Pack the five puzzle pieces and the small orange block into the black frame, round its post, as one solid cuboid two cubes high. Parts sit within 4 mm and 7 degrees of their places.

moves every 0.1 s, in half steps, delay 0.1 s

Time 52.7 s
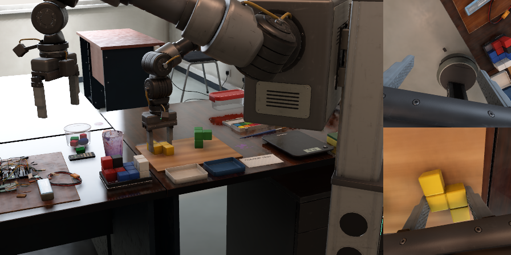C519 R471649635500600500413500450060e518548659 L419580523500600500541500591110e447495470

R498448498500512502500e506464509
R499438492500526500500e505458507
R496430485500540500500
R490432475500548498500e491458491
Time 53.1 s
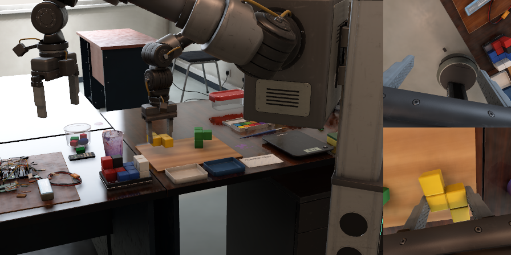C519 R471638634499600500408500461060e518541661 L419580523500600500541500591110e447494470

R482436464500552500500e479448481
R478444453500554500500e471444468
R477456443500554500500e468462463
R474468439500554500500e465472455
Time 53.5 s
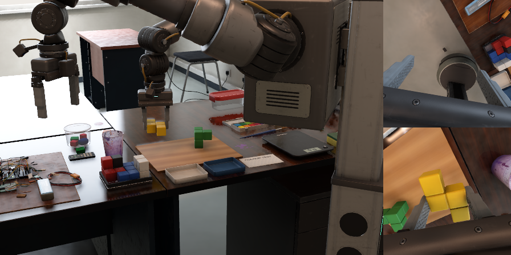C519 R467625626499600501400499498060e513531655 L419580523500600500541500591110e447494470

R474480435498554498500e461480447
R469486434498554500500e463488447
R471494430500554500500e463494443
R471498432500554500500e464498441
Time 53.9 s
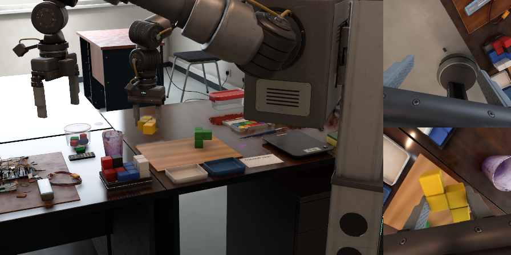C519 R461621612500600500407500536060e505528644 L419580523500600500541500591110e447495470

R471500430500554500500e466502441
R471504432500554500500e468504438
R471506432500554500500e469506434
R471510434500554500500e472512436
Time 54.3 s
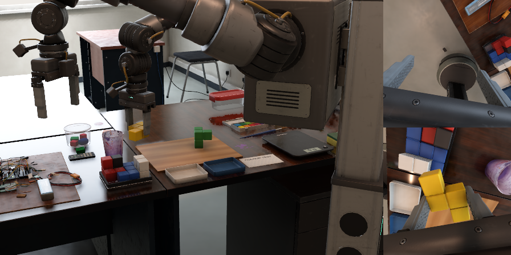C519 R454622596500600500431500572060e498529631 L419580523500600500541500591110e447494470

R474522439500550502500
R478532451500544502500
R487536472500532500500
R496530490500520500500
